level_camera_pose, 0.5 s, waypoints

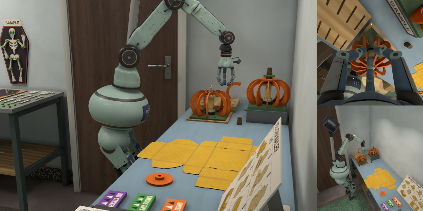R 368 345 1940, 0 100 3, -8 3 -100, 20, tips 0 -18 146, 15 9 146, -15 9 146. Base. Camera 1307, 0 24 97, 100 1 0
R592586735500600503492503400020t500500500i500500500m500500500 B500500500

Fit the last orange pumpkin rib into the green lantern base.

R602586762501600503565501424020i500500499 B499499500
